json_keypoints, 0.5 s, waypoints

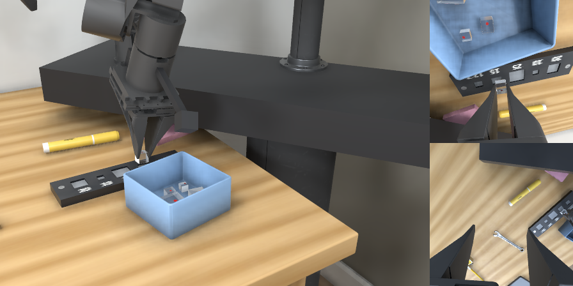R 261 -375 233, -3 1 -100, -2 100 1, 75. L 284 -153 43, -9 -35 -93, 79 -59 14, 14. Camera 815 168 353, -84 -33 -44, -37 93 1
{"right": {"points": [264.6, -376.9, 352.7, 262.3, -422.7, 232.1, 260.7, -327.8, 233.4]}, "left": {"points": [295.4, -110.8, 155.1, 297.7, -163.3, 45.9, 270.5, -143.1, 40.9]}}

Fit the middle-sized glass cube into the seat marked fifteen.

{"right": {"points": [264.6, -376.7, 352.6, 262.2, -422.6, 232.0, 260.5, -327.6, 233.3]}, "left": {"points": [295.3, -110.3, 152.0, 296.7, -161.6, 42.4, 271.9, -143.3, 38.0]}}
